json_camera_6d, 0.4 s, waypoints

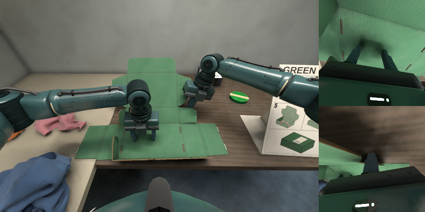R 130 8 587, -23 73 65, 97 15 18, 0. L -57 120 507, 0 74 67, 100 -2 2, 59. Base. Head 0 42. Camera 442, 0 -74 -67
{"right": {"position": [0.130, 0.008, 0.587], "rotation": [-0.027, -0.670, 0.742, 0.972, 0.155, 0.175], "gripper": 0.000}, "left": {"position": [-0.057, 0.120, 0.507], "rotation": [-0.034, -0.672, 0.740, 0.999, -0.024, 0.024], "gripper": 0.059}, "base": [0.000, 0.000, 0.000], "head": [0.000, 0.733]}

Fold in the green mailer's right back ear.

{"right": {"position": [0.114, 0.017, 0.557], "rotation": [-0.024, -0.670, 0.742, 0.931, 0.255, 0.261], "gripper": 0.000}, "left": {"position": [-0.058, 0.129, 0.516], "rotation": [-0.034, -0.669, 0.743, 0.999, -0.028, 0.020], "gripper": 0.059}, "base": [0.000, 0.000, 0.000], "head": [0.002, 0.731]}
